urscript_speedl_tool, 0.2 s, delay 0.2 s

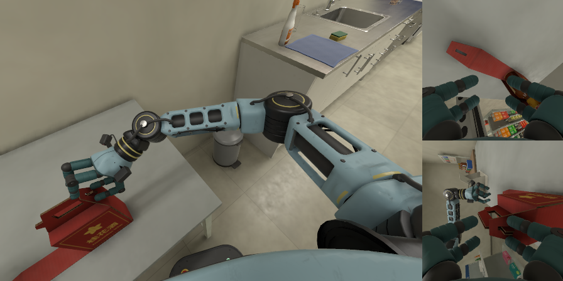R -298 379 135, -71 38 -59, 29 93 24, 40, tips 18 -28 112, 19 28 112, -19 28 112, -19 -28 112. L -510 476 -26, 38 87 32, 15 -39 91, 40, tips 19 28 112, 19 -28 113, -19 -28 113, -19 28 113. Base. Camera 1395, 0 79 61, 100 0 0

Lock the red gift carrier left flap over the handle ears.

speedl(in_tool([0.000, 0.000, 0.000, 0.00, 0.00, 0.00]), a=5) # right
rq_move(164) # right
set_thumb([0.000, 0.000, 0.000]) # right
set_index([0.000, 0.000, 0.000]) # right
set_middle([0.000, 0.000, 0.000]) # right
set_ring([0.000, 0.000, 0.000]) # right
speedl(in_tool([0.043, -0.094, 0.127, 0.61, 0.12, 0.94]), a=5) # left
rq_move(164) # left
set_thumb([0.000, 0.000, 0.000]) # left
set_index([0.000, 0.000, 0.000]) # left
set_middle([0.000, 0.000, 0.000]) # left
set_ring([0.000, 0.000, 0.000]) # left
set_base([0.000, 0.000, 0.00])
